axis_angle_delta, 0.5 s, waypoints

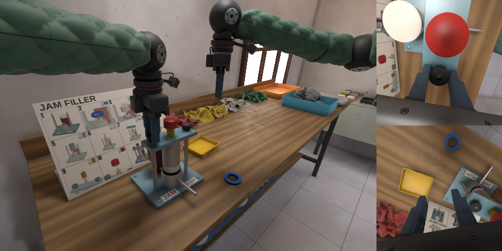R 707 -160 291, 0 0 -100, -65 76 0, 39. L 727 81 205, 0 0 -100, -99 11 0, 29. Base. Camera 330 309 443, 68 -61 -42, -66 -75 2

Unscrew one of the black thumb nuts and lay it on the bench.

right position: 0.0 0.0 0.0; rotation: 0.00 -0.31 0.95 0.1
left position: 0.0 0.0 0.4; rotation: 0.02 0.03 1.00 6.1; gripper: 0.0
base: 0.0 0.0 0.0
